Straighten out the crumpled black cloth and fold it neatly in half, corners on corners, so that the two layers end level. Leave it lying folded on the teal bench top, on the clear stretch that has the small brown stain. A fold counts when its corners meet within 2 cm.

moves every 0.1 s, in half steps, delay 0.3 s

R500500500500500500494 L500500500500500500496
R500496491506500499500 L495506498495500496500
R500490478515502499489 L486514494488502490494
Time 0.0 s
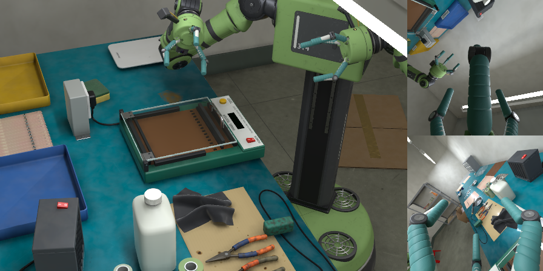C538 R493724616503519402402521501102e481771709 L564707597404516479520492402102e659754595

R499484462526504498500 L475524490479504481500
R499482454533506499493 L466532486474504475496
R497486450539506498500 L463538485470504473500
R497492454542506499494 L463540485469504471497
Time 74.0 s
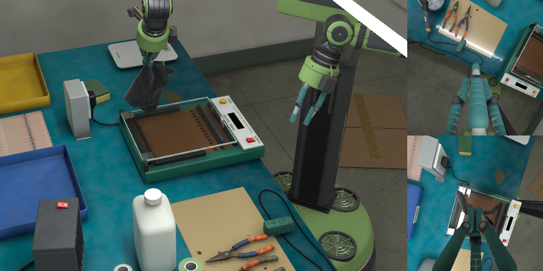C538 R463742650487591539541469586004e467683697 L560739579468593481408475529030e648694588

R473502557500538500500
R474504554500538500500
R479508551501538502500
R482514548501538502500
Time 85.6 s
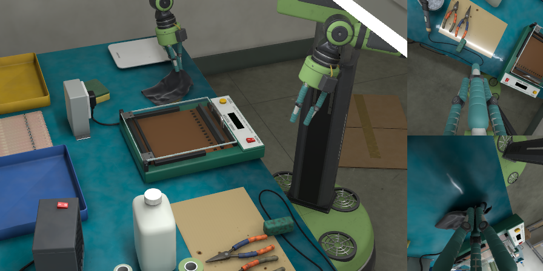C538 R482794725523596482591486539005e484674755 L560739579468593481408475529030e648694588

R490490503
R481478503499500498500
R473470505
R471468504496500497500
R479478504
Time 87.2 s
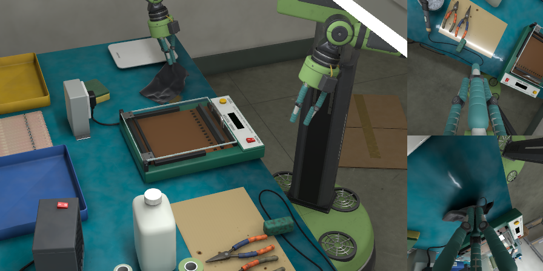C538 R476788726524595480591485539005e487672758 L560739579468593481408475529030e648694588

R501442502e504444503 L500442500e500446500
R500438500e504440503 L500438500e500444500
R500440500e503442501 L500440500e500444500
R502448499e500448500 L500450500e500448500
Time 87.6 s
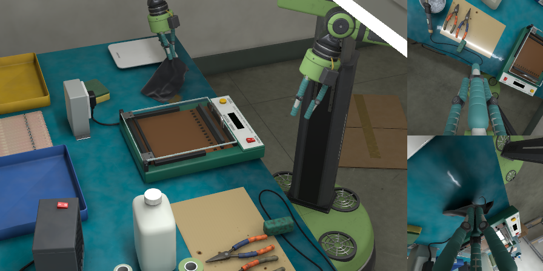C538 R476781726524595480591485539005e488664758 L560731579468593481408474529030e648687588

R500450500e500450500 L500450500e500448500
R500452500e500450500 L500452500e500450500
R500452500e500452500 L500452500e500452500
R500458500e497456499 L500458500e500456500
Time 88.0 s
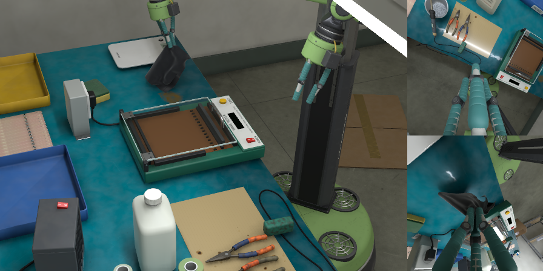C538 R476770726524595480591485539005e488654758 L560721579468593481408475529030e648677588

R500470500e494468497 L500470500e501464502
Re493486495
L500498500
hold
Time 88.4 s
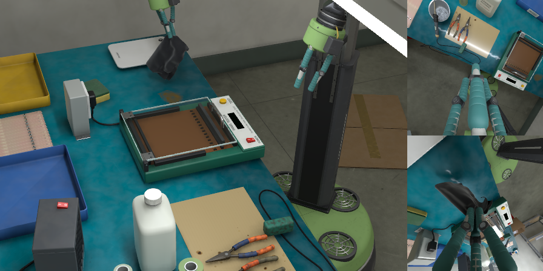C538 R476762726524595480591485539005e487646758 L560713579468593481408475529030e648668588

hold
hold
hold
R500500500
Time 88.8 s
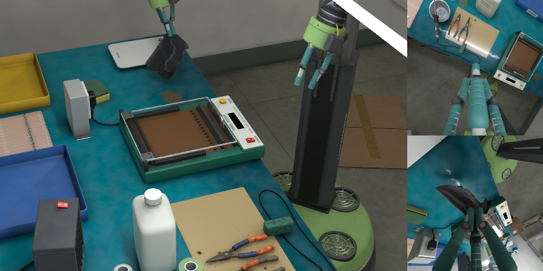C538 R476762726524595480591485539005e487645758 L560713579468593481408475529030e648668588

hold
hold
Re491490487
Re483486475
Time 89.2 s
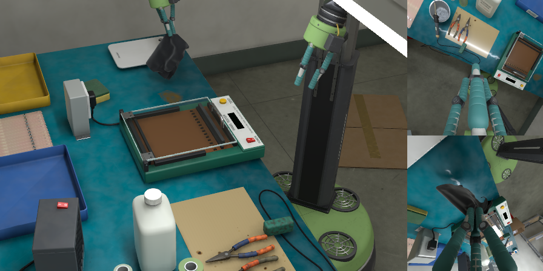C538 R476762726524595480591485539005e487645758 L560713579468593481408475529030e648668588

Re481482472
Re481486472
Re484484472
Re484488474
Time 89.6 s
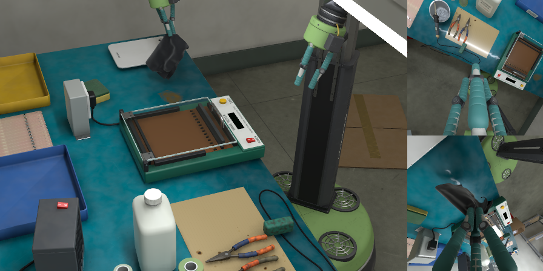C538 R476762726524595480591485539005e485643754 L560713579468593481408475529030e648668588

Re484492474
R504498491504498503500
R509498478511492503500
R517498462516486505500
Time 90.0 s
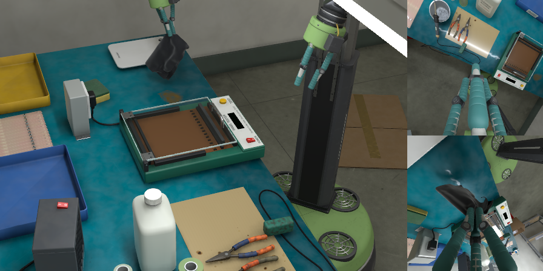C538 R476762726524595480591485539005e482641749 L560713579468593481408475529030e648668588

R522498451521482505500e467486427
R527498443521480505500e468488424
R527498439521480505500e469494419
R530498440521480505500e473500422
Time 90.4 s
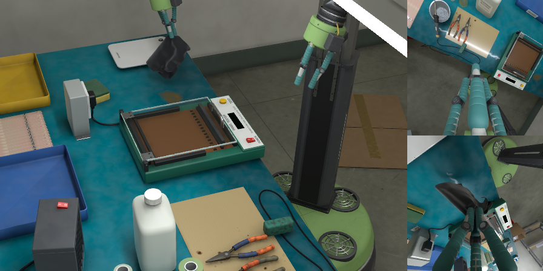C538 R479762720522597490588484544005e477638740 L560713579468593480408475529030e648668588

R533500442522480507500e479514441
R540502441520482508500e484532468
R545504439517484511500
R546506440515488512500
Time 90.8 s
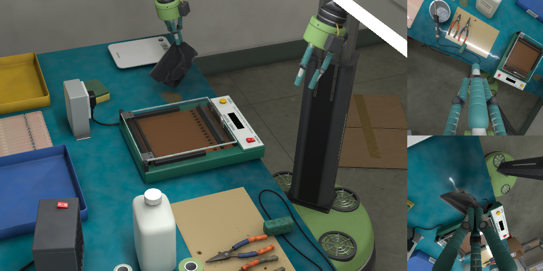C538 R484761710520598507582480553005e472638726 L560713579469593481408475529030e648668588

R544508446514488513500
R542512456511490512500
R534524478507492510500e530650575
R528538501505496506500e537628564
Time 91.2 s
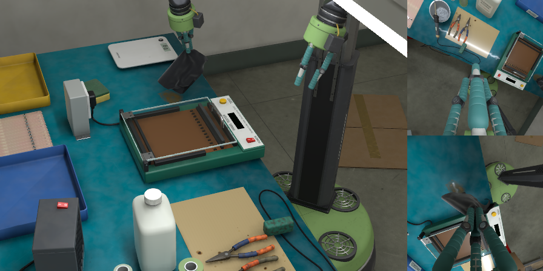C538 R493762699512598519578479558005e470652728 L560713579468593481408475529030e648668588

R519550528
R514550540
R511546553499500498500
R510542558495500496500
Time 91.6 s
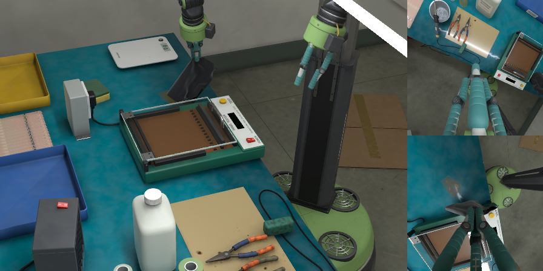C538 R498768697507597523577480560005e475675739 L560712579468593481408475529030e648668588

R510540558493500495500
R510538558492500493500
R510538558491500491500
R510538558489502492500
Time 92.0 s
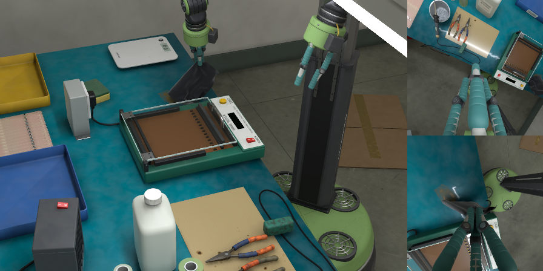C538 R500777707508597521577480561005e474671740 L560713579468593481408475529030e648668588

R508538559487502493500
R509538556487502493500
R508538554487500493500
R509538552487500496500
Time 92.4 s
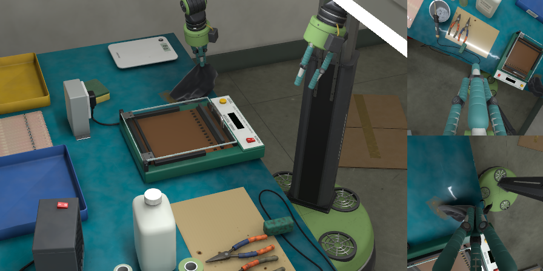C538 R502784718513598514577481561005e473668738 L560713579468593481408475529030e648668588

R510538554487500497500
R510540551486502498500
R509540547488502499500
R507542544488502499500e538528552
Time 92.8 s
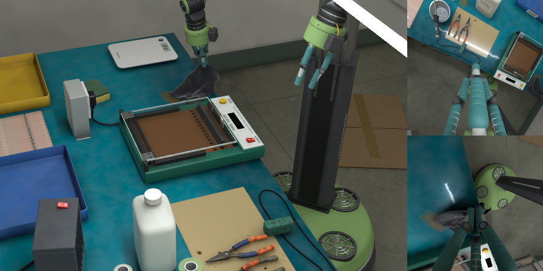C538 R503791728516598506576484562005e475670742 L560713579468593481408475529030e648668588

R504542538491500500500e542534550
R503542537492500502500e542532546
R502542530492500502500e539534536
R502538526494500501500
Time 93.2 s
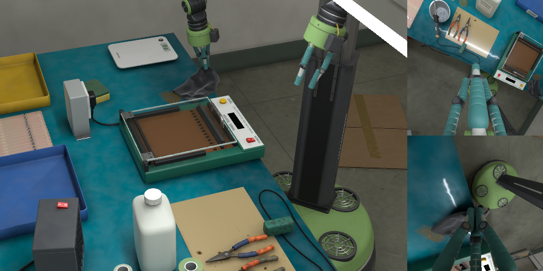C538 R505799736517598498577487563005e482675751 L560713579468593481408475529030e648668588

R501524515
R499510507498500501500
hold
hold
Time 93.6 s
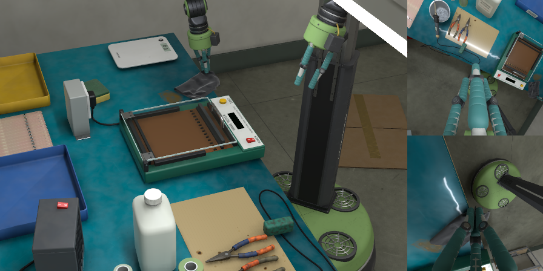C538 R505806741517598494577491563005e487681755 L560712579468593481408475529030e648668588

hold
R491500500501496502500
R482502500501492502500
R474502502501490502500
R473502500501488502500
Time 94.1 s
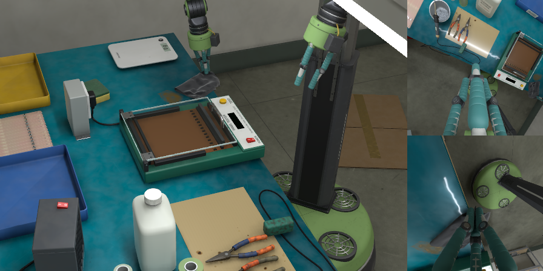C538 R505806741516598494577491563005e488681756 L560713579468593481408475529030e648668588

R472502503501488502500
R474502502501488502500
R474500502501490502500
R473500500502490504500
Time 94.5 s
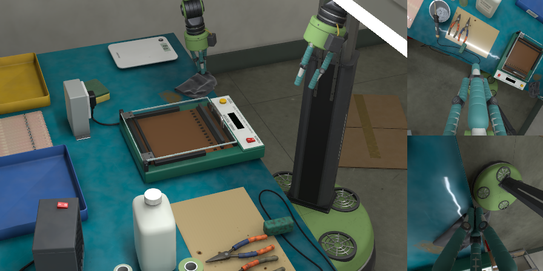C538 R501806742515599496573492568005e485681752 L560713579468593481408475529030e648668588

R474502502502488504500
R476502501501490502500
R483502502501492502500
hold
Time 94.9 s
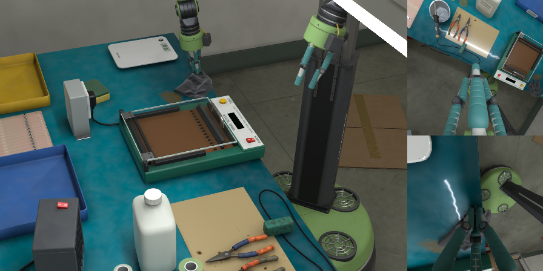C538 R496806742514599497568492573005e482680749 L560713579468593481408475529030e648668588

hold
R500500500
hold
R498500501
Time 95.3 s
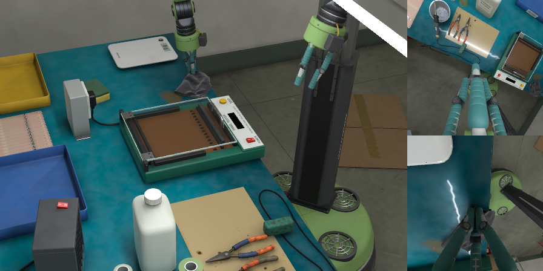C538 R494806742513599498565493576004e481680748 L560713579468593481408475529030e648668588

R491502500499496498500
R481502498499492498500
R474502498498488501500
R470500499500488500500
R478502500500488500500
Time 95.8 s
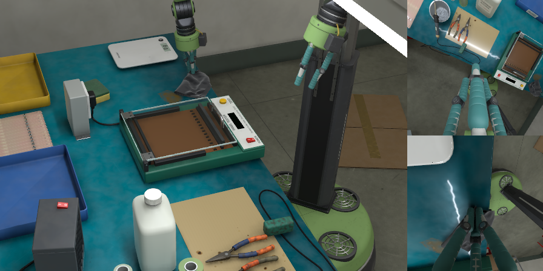C538 R493807742514599498564492576004e480680746 L561713579468593481408475529030e648668588

R477500498500490500500e480502461
R479500504500490500500e481504458
R471498504500490500500e483500459
R468498503500488500500
